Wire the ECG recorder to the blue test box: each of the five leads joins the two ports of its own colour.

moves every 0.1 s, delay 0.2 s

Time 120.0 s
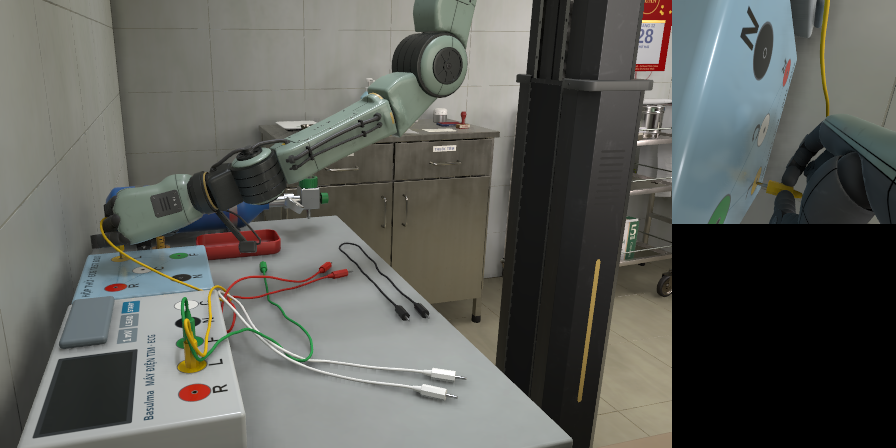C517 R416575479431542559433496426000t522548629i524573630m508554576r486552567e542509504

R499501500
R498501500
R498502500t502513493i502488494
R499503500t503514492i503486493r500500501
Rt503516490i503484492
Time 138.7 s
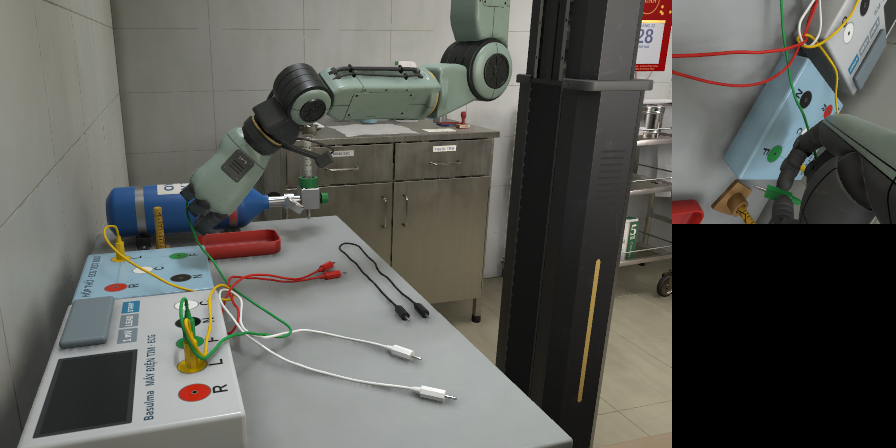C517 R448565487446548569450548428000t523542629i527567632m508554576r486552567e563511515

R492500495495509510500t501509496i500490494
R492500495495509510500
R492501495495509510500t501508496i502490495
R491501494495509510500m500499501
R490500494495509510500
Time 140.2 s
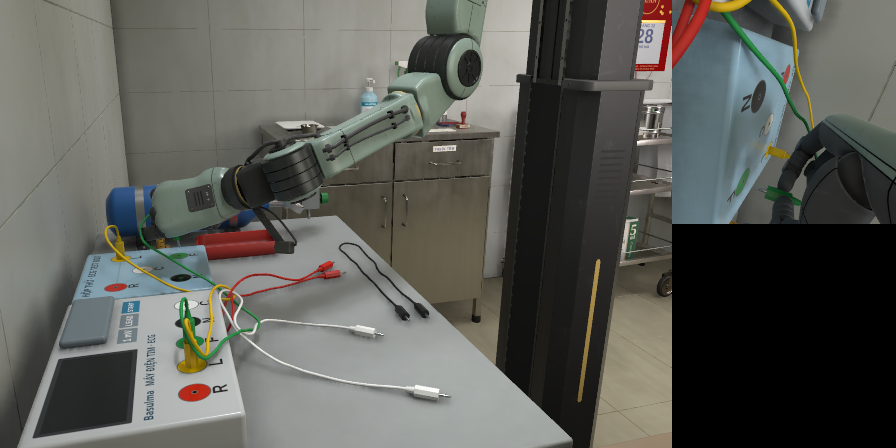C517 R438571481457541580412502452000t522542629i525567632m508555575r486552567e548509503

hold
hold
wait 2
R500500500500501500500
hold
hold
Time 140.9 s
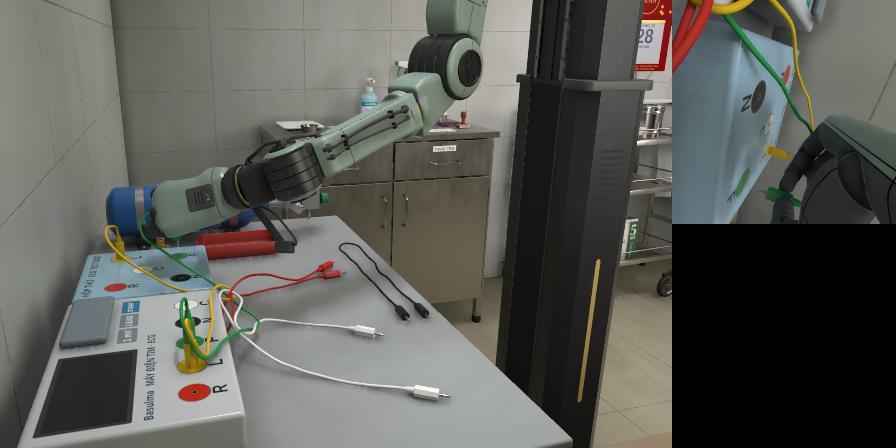C517 R438571481457542580412502452000t522542629i524567632m508555575r486552567e548509503

hold
hold
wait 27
R500505500499500502500
R501509500499500504500
R501508499
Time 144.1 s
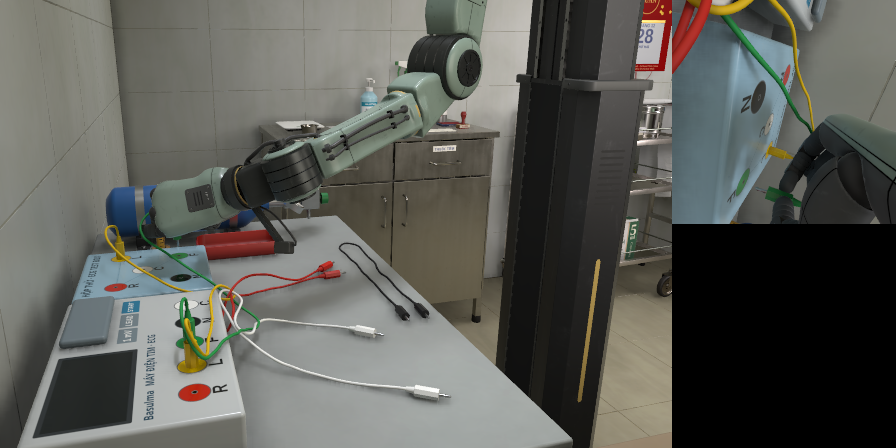C517 R438571481457542580412501453000t522542629i524567632m508555575r486552567e548509502

R501506499500500501500
R500505500
R500505501
R500503501
hold
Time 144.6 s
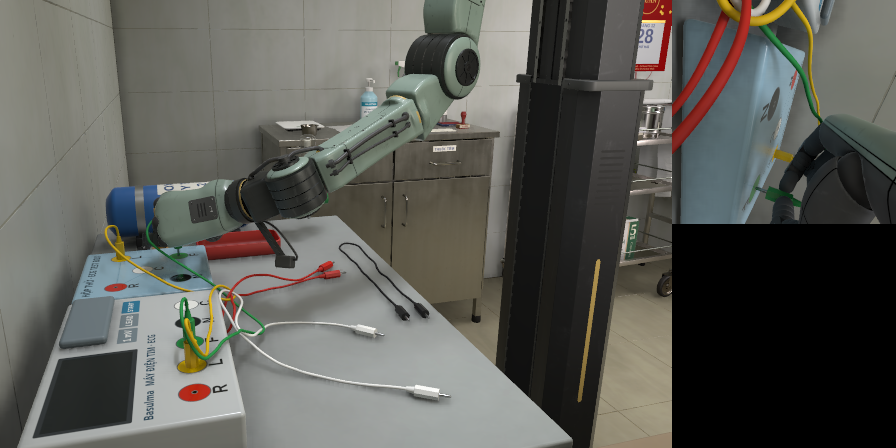C517 R438575481456540580412498452000t522542629i524567632m508555575r486552567e546509501

hold
hold
R500500500t502512494i503487492m500499501
R500499500t502514493
R500501500499500500500i502486491
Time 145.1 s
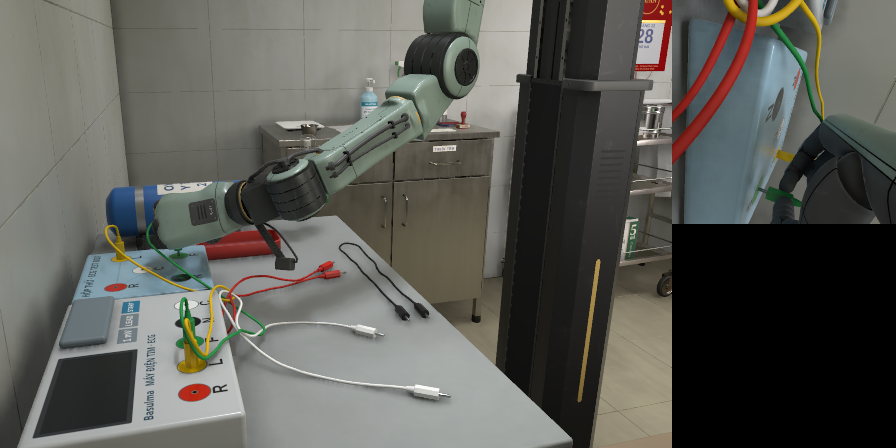C517 R438576481456540580412498452000t522542629i525567632m508555575r486552567e546509501

R501504501498500499500t502516491i501483489
R501506501497500498500t503519490i501481487
R502507501497500498500t504521488i501479485
R502507501498500498500t505523486i503477483
R502506500498500499500t506525484i506475481
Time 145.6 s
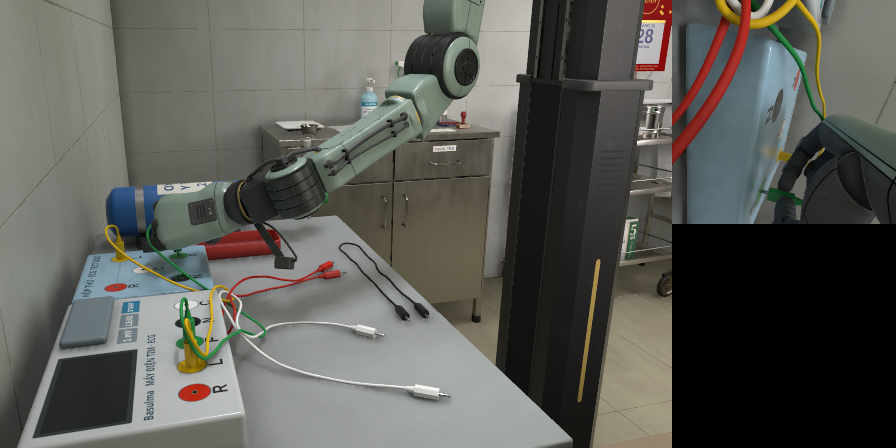C517 R438577481457544578412498453000t520543629i525567632m508554576r486552567e547509502

R502507500498500499500t506526483i506474480
R502508501t506526484
R502509501499500499500
R502510500
R502509500
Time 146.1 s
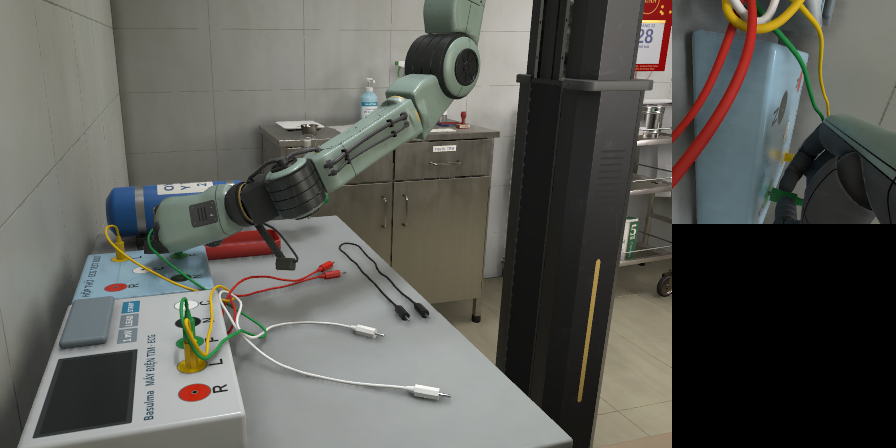C517 R438580481457547577412497453000t519543629i524567633m508554576r486552567e547509502

R502510500
R502510500
R502510500
hold
hold
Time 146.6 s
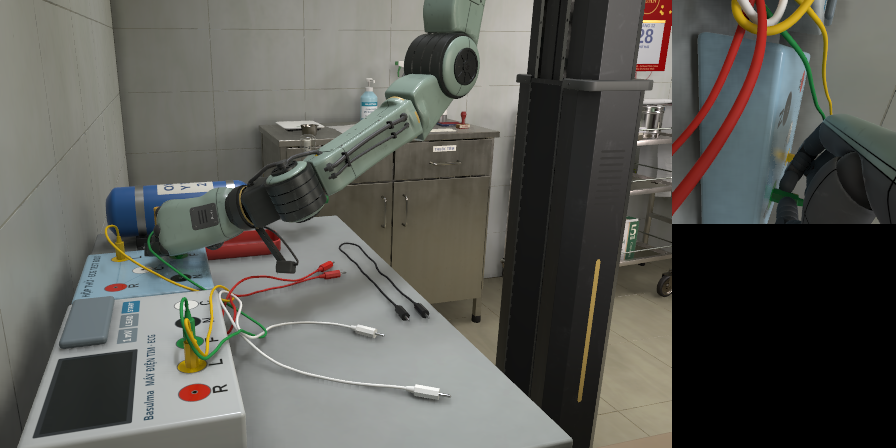C517 R438580481457547577412496453000t518543629i524568633m508554576r486552567e546509501

R500504500501499498500t508525485i506474481
R499499500t507521488i505477484m500501499
R499497500t506517491i504481487r500500499
R499495500t505513494i503485491m500501498
Rt504510496i502488493m500500499
Rt503509496i501490494
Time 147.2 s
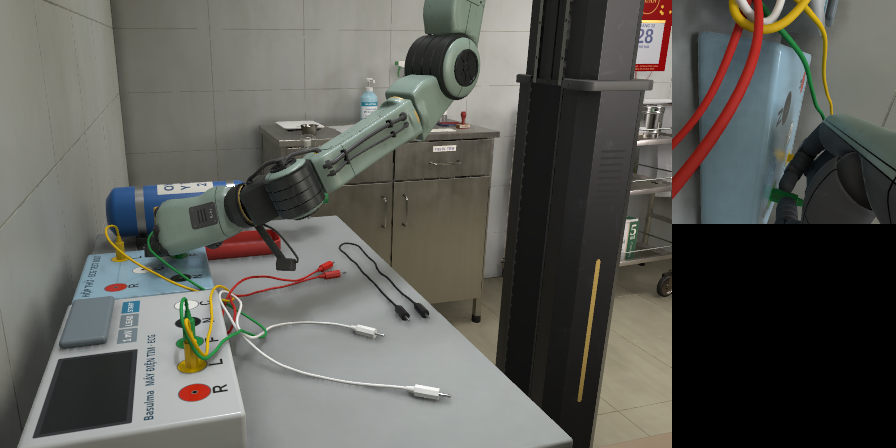C517 R438580481457548577412498452000t519543629i525567633m508555575r486552567e547509502

Rt503508496m500499501r500500501
Rt502507497i502492495
hold
Rt501507497i501493496m500500501
Rt501504498i501497497m500499504r500499503
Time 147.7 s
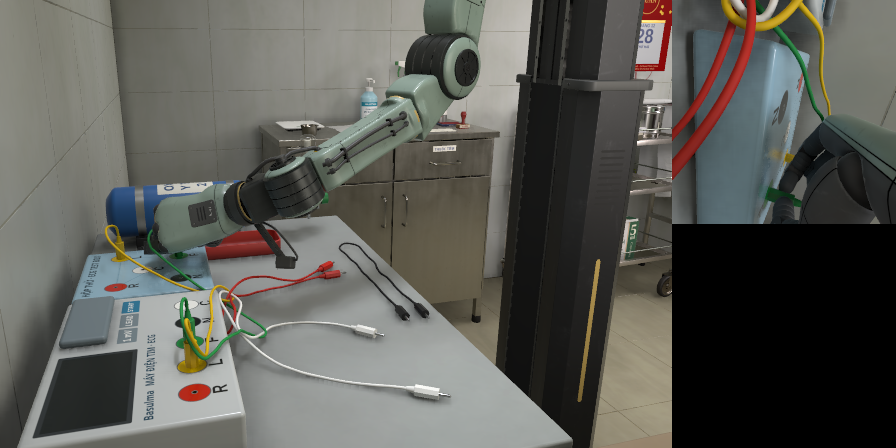C517 R438579481457547577412498452000t522542630i525567633m508554575r486552567e547509502

Rt501498498i500504497m500498508r500497508
Rt500495500i499509498m500499508r500498507
Rt500494500i498510499m500500508r500497509
Rt500495500m499501510r500499506
Rt500498499i499504500m499501510
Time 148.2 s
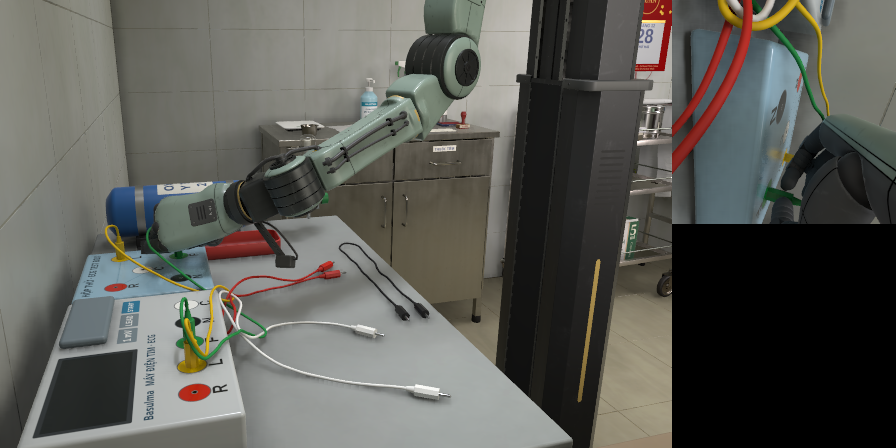C517 R438579481457547577412498452006t522538629i524574630m508552584r486549575e547509502

Rm499502508
R500499499
R503497494
R506494488i500499500m500501501
R508486485i500498500
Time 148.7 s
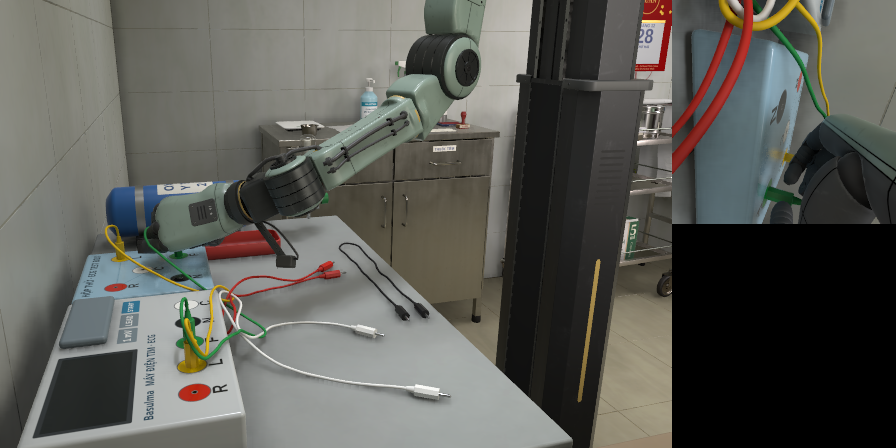C517 R439578480457547577412498452011t522536628i523579631m507553594r486548579e548509502

R508479485
R505485489m500500499
R501494495i500499500
Ri500499500m500500498
Rm501500498
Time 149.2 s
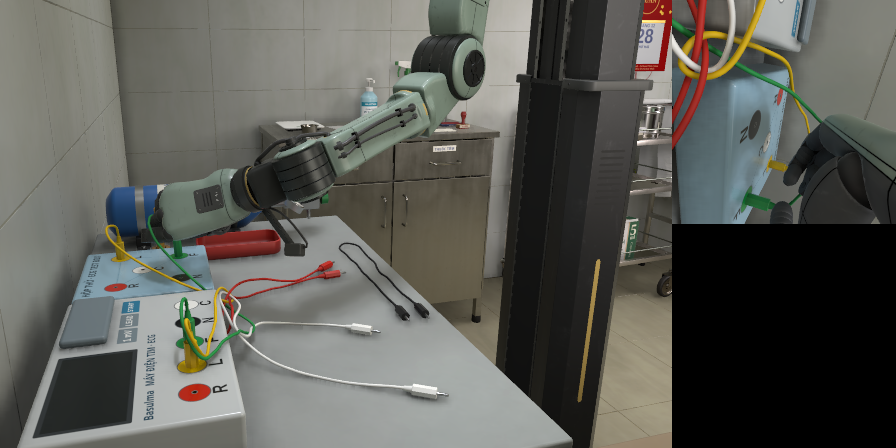C517 R442572475457547577412498452010t522536628i523577631m508553593r486548579e549509502

R502499499m501500498
R516497499
R530496500m500501499
R533496506
R528497510
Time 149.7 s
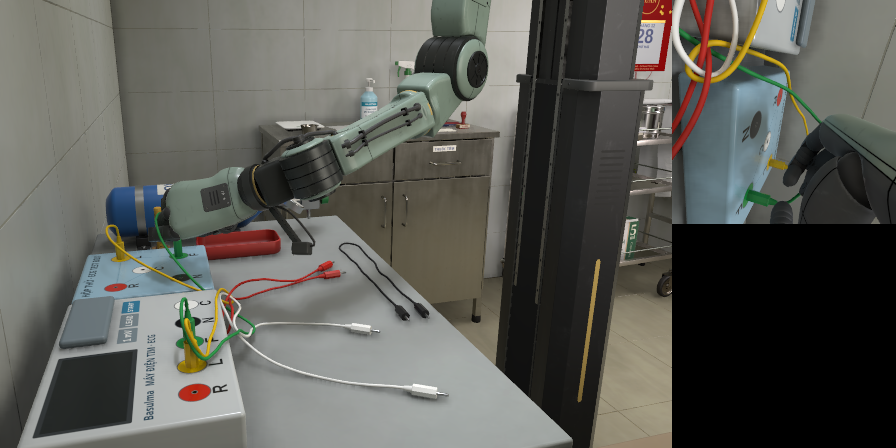C517 R448571475457548577412498452009t522536628i523576631m508553590r486548579e554510506

R525498511m499499500
R524498511
R522495509
R520492508
R519490506
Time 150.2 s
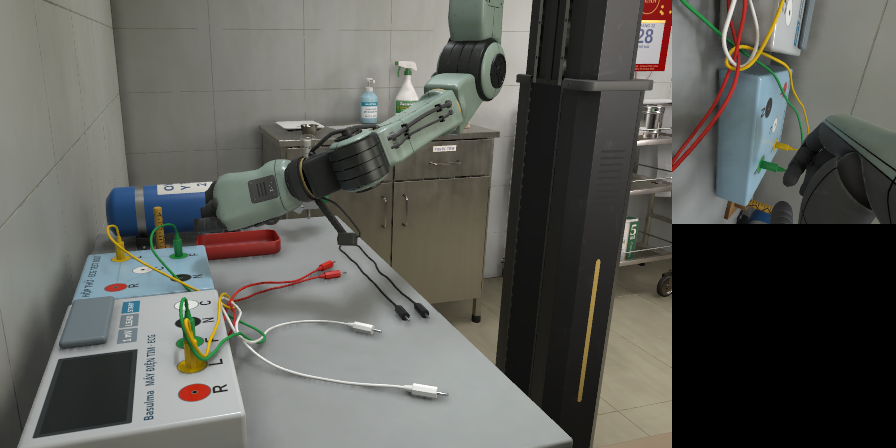C517 R462569480457548577412498452009t522536628i523576631m508552590r486548579e563511516

R516491506
R509495504
R503498501
hold
hold
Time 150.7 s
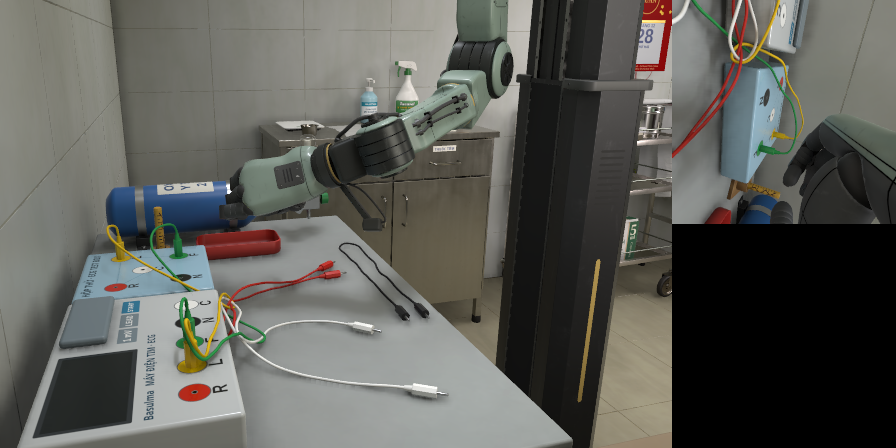C517 R469565482457547577412498452009t522536628i523576631m507552590r486548579e567510522

R500490499
R500479497498501499500
R500474496492502496500
R499473496487502494500
R499475496485502493500
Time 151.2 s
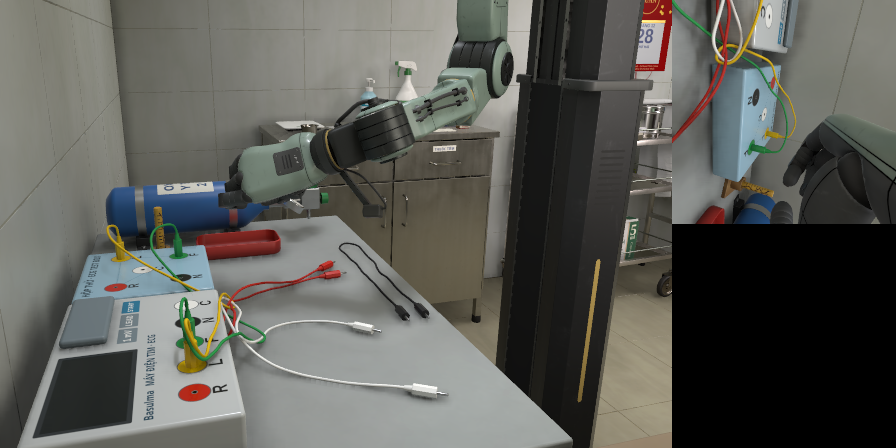C517 R469558481460553575412498453009t522536628i523576631m507552590r486548579e568510523

R499478496485502493500
R499480497485502493500
R498482497484503493500
R498483496484503493500
R499484496485502492500
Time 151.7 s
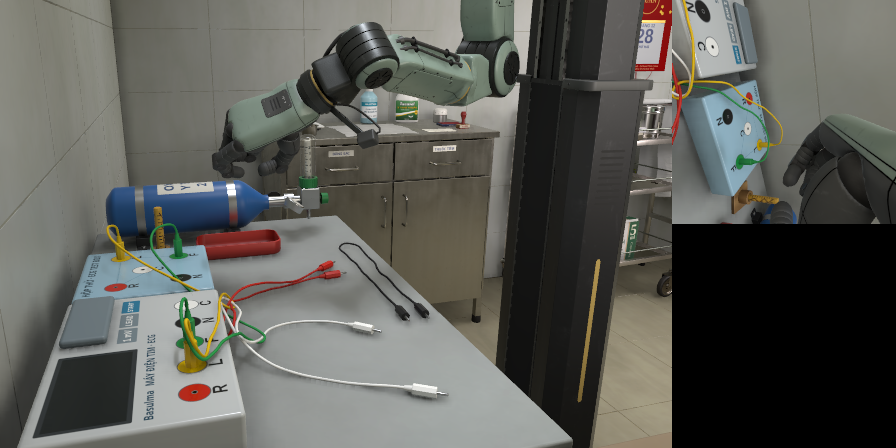C517 R469547478471577556409497458009t522536628i523576631m507552590r486548579e571510524

R499485495485502492500
R499487495485502493500
R499488494484502493500
R499489493484503493500
R498491491485503493500
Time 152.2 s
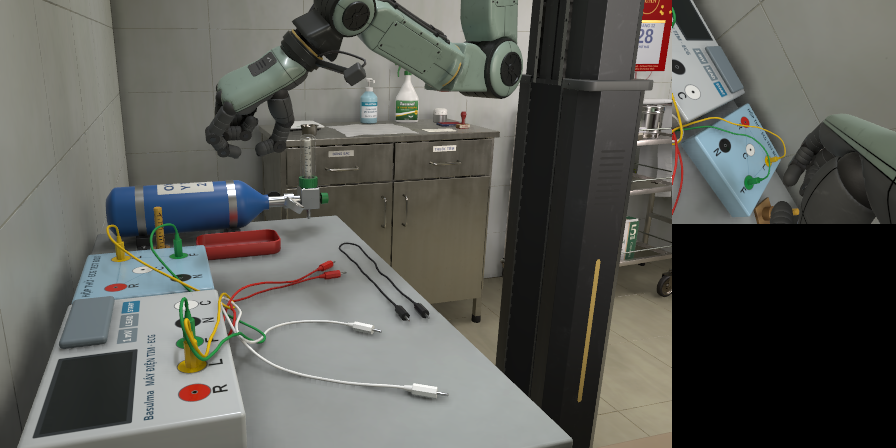C517 R470540474485594531407498462009t522536628i523576631m507552590r486548579e570510521

R499493490485502492500
R499495489484502492500
R499497489484502493500
R499499489484502493500
R499500488484503492500
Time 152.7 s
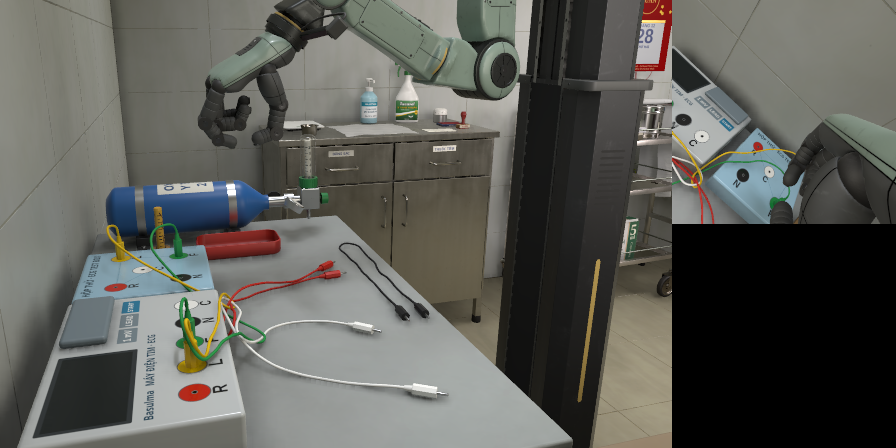C517 R469536467500600502406500466009t522536628i523576631m507552590r486548579e567511517

R499501488485503492500
R499501487485502493500
R500501486484502493500
R500501485484502493500
R500501483484502493500
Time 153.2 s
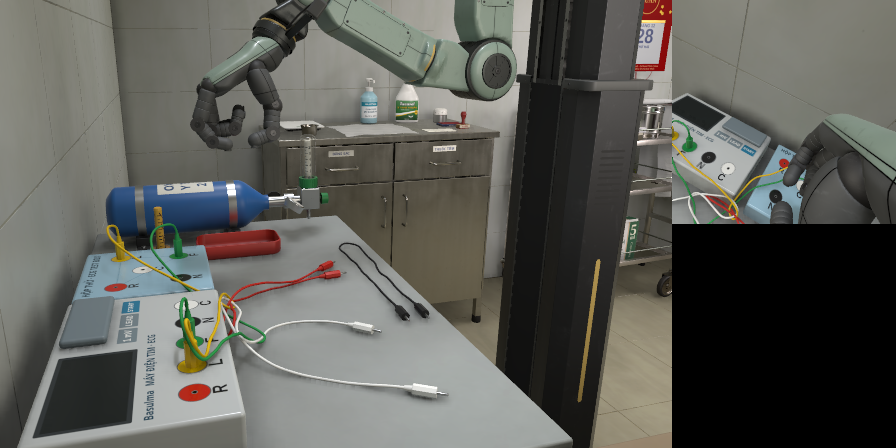C517 R470537458514595472405505470009t522536628i523576631m507552590r486548579e566511516

R500501481485502493500
R500501481488502494500
R500500482492502496500
R501500489
hold
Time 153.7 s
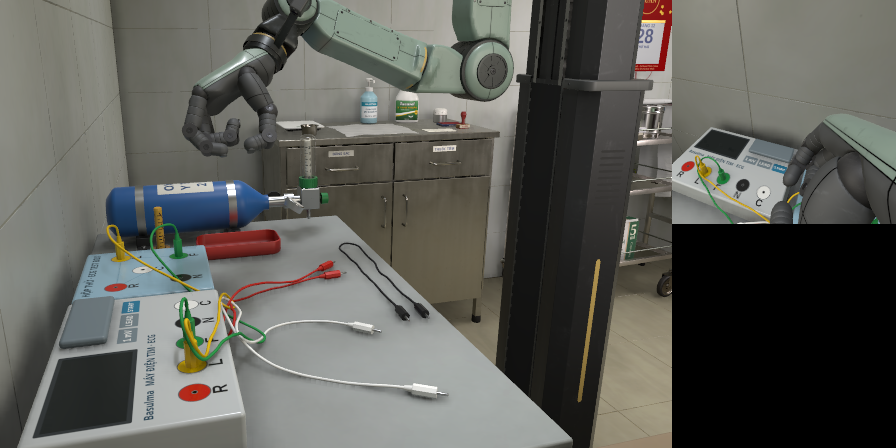C517 R470536447523583449404509472009t522536628i523576631m507552590r486548579e564511515

R500500500
hold
hold
B494500500
B484500500
B473500500
